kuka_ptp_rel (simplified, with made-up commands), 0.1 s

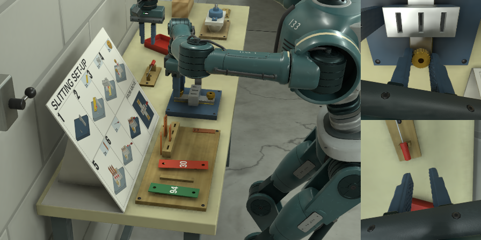R joints 100 37 -105 62 -79 86 -66, 590 -300 108, 1 0 -100, 100 -1 1, 25. L joints 91 2 -98 80 -88 82 -116, 444 -64 47, 0 0 -100, 24 97 0, 26. Torso joints 377. Base. Camera 216 1493 891, 12 -85 -52, -99 -15 1

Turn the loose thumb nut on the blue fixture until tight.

L: PTP_REL {A1 -0.01, A2 -0.15, A3 0.01, A4 0.11, A5 -0.42, A6 0.19, A7 -11.14}
L: GRIP(19.4)
